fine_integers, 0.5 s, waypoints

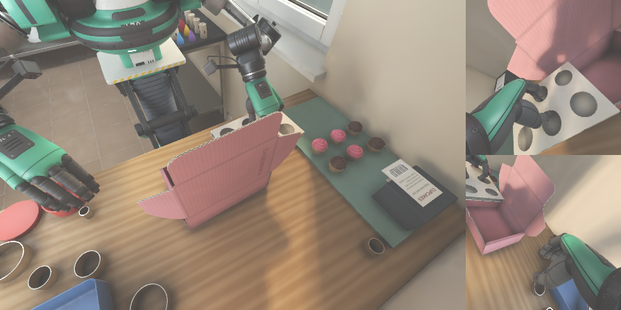R 508 -222 1050, 11 6 -99, 84 53 13, 40, tips 15 19 124, 21 74 126, 4 74 125, -13 75 122, -28 77 109. L 494 185 972, 0 -1 -100, -100 -4 0, 20, tips 15 -33 124, 23 -66 125, 6 -70 125, -10 -43 55, -22 -42 51. Base. Camera 807 -61 1397, -52 28 -81, 48 88 0
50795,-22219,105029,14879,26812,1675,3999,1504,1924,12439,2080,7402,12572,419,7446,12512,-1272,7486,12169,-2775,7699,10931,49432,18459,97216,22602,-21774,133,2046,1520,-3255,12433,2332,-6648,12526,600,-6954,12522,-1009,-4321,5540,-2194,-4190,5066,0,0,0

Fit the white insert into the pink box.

50784,-22218,105029,14879,26816,1692,3997,1515,1971,12428,2126,7318,12506,423,7428,12521,-1275,7470,12166,-2769,7695,10934,52274,3639,96111,22703,-21712,-111,558,1521,-3956,12233,2332,-6148,12427,576,-6720,12473,-1023,-4351,5521,-2154,-4189,5064,13,-3,0
